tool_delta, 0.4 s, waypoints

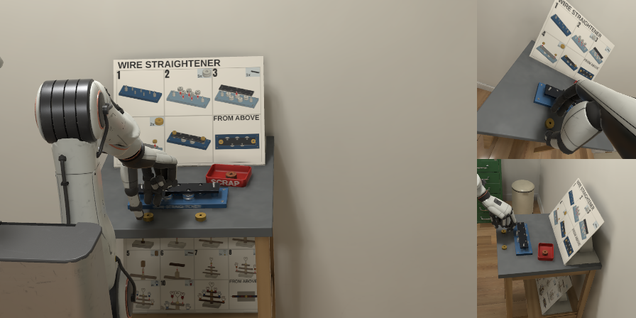R -266 948 1677, 0 100 0, 35 0 94, 47, tips 21 32 177, 33 100 178, 8 100 178, -14 57 94, -31 56 84. Camera 994, -2 45 90, 100 4 0

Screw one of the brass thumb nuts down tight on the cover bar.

R500500502500500500499t500500500i500500500m500500500l500500500
